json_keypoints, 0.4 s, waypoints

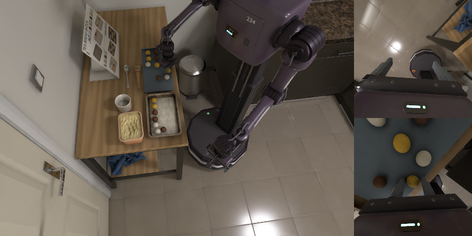R 165 -411 824, 0 0 -100, -100 -10 0, 44. L 423 240 912, 0 0 -100, 0 -100 0, 110. Base. Camera 824 379 2014, -33 -36 -87, -74 68 1
{"right": {"points": [165.8, -410.7, 943.5, 197.1, -407.9, 823.4, 133.4, -414.2, 823.7]}, "left": {"points": [423.2, 239.5, 1031.5, 422.9, 175.1, 911.2, 422.5, 305.1, 911.8]}, "base": [0.0, 0.0, 0.000]}

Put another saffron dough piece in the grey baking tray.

{"right": {"points": [165.9, -411.0, 943.6, 187.8, -409.2, 823.5, 143.0, -413.6, 823.7]}, "left": {"points": [423.4, 239.8, 1031.3, 423.1, 175.3, 911.0, 422.7, 305.3, 911.6]}}
